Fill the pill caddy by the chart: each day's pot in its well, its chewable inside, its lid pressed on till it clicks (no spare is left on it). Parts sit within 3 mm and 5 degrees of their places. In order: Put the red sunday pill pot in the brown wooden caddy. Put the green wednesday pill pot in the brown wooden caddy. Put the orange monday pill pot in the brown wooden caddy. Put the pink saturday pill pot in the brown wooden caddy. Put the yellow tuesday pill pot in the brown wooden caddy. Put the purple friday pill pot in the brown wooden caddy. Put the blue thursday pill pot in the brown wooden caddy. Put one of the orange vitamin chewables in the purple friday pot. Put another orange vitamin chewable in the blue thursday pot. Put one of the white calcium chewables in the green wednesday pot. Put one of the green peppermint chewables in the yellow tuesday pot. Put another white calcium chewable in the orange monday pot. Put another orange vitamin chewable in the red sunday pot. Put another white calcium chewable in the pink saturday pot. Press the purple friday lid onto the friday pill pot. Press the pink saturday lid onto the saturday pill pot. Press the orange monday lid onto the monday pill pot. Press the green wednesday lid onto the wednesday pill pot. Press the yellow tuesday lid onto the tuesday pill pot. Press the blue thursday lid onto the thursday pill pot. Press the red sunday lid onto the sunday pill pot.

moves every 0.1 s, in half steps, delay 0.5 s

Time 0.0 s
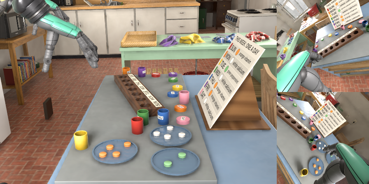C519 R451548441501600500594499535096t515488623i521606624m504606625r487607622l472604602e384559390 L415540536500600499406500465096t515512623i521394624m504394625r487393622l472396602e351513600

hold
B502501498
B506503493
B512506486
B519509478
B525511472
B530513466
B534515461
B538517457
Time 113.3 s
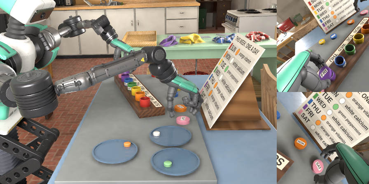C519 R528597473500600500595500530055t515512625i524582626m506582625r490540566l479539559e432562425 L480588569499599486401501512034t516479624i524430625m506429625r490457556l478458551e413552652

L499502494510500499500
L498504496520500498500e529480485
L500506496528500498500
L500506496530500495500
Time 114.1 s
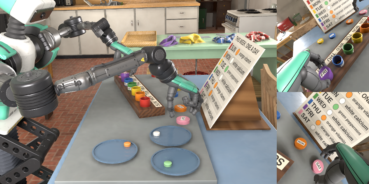C519 R528597473500600500595500530055t515512625i524582626m506582625r490540566l479539559e432562425 L479591567499599488401500512034t515478624i524430625m506429625r490457556l478458551e413552652

hold
hold
L500508500
L502516500
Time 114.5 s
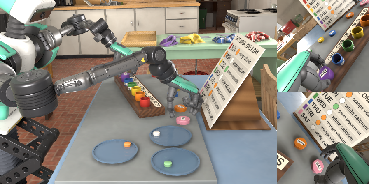C519 R528598473500600500595500530055t515512625i524582626m506582625r490540566l479539559e432562425 L480592567501600499401501512034t515478624i524430625m506429625r490457556l478458551e418549649

L502518500
L500520502500500502500
hold
hold
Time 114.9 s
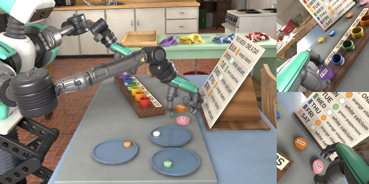C519 R528597473500600500595500530055t515512625i524582626m506582625r490540566l479539559e432562425 L480592567501600499401501512034t515478624i524430625m506429625r490457556l478458551e418549649

hold
hold
R504516502 Lt502468490m500513497
R506532501500502498500
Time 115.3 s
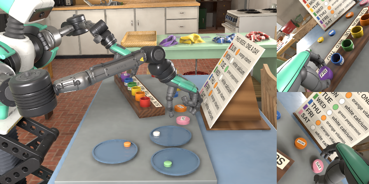C519 R527597473500600501595500530055t515512625i524582626m506582625r490540566l479539559e432562425 L480593567501600499401502512034t515479624i524430625m506430624r490457556l478458551e419550649

R504534500
R502522500
hold
R502506502
hold
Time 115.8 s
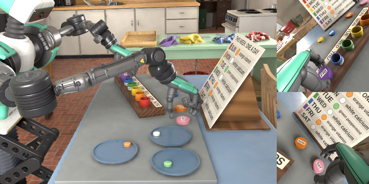C519 R528599473500600501595500530055t515512625i524582626m506582625r490540566l479539559e432562425 L480593567501600499401502512034t515479624i524430625m506430625r490457556l478458551e419550649

hold
R502502500t500503500i500497500m500497500 L502506502t501476493i498512497m500510497
R502500500t500505500i500495500m500495500 L502498502t500492498i499504499m500504499
R502498500i500495500 Lt500501500i500499500m500499500
Rt500505500i500495500m500495500 L500500500t500501500
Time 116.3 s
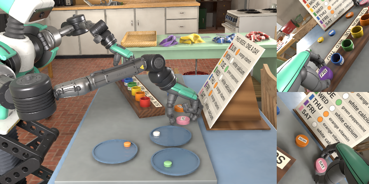C519 R528603473501600500596499529055t515511625i524582626m506582625r490540566l479539559e432564425 L480593567502600499401502512034t515479624i524430625m506429625r490457556l478458551e419550649

Rt500505500i500495500m500495500 L498500500t500501500i500498500m500498500
Rt500504500i500494500m500495500 L500494504t500501500i500497500m500497500
R500500500t500504500i500494500m500495500 L510468521t500505500i500494500m500494500r500501501l500501501
Rt500505500i500494500m500495500 L522442544t500508500i500490500m500490500r500501502e473490510
Rt500500499i500500499m500495500 L532442571t500506500i500492500m500493500r500502506l501502505
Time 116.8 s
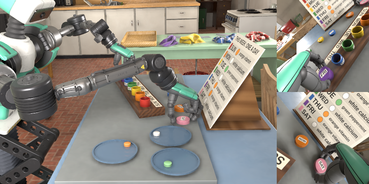C519 R528603473501600500596499529049t515514625i524578626m506578625r490540566l479539559e432564425 L480593567501600499401501512036t515481624i524430625m506429625r490457556l478458551e419550649

Rt501506499i500496499m500498499 L542460593t500503500r500501504l501501503
Rt502519496i499491498m500493497r500500498l500500498 L547474604i500499500r500503504l501501506
R500496500t503530492i498486496m500489495r500500497 L549482606r500501505l500501504
R500474500500496500500t502523495i498488498m500491497l501500497 L549484604l500501504
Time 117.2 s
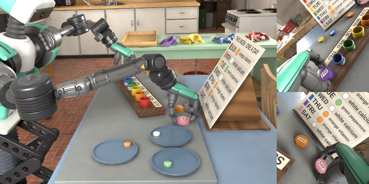C519 R528603473501600500596499529039t515518625i524572626m506573625r490540566l479539559e432564425 L481591569500600499401500512042t515483624i524426625m506425625r490457556l478458551e418550649

R498448504500492500500t501523494i498487497m500490497r500500497 L547484604l500500502
R490426523500488500500t501524494r500500497l501500498 L547482604502500500500r500500502
R480418544500486500500l500500498 L547482606
R466436571500486500500t503525494m500489497r500500497l500500498 L547484604
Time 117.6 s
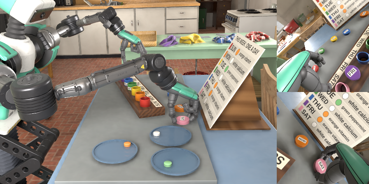C519 R528603473501600500596499529036t515519624i524570625m506570625r490540566l479539559e432564425 L489581587500600499401500512055t515489624i524418625m506418625r490459561l479460555e409551654

R458460590500484500500t503525493i499486496m500489496l500500498 L544488597
R451482603500484502500t503527493m500488496r500501497l500501498e516486519 L534496573t500499500e507492493
R451490605500484502500t503530491i498484495m499486495l500501498e518486521 L522504550502498500500
R449496605500484500500t504532490r500501498l500501498 L512502525
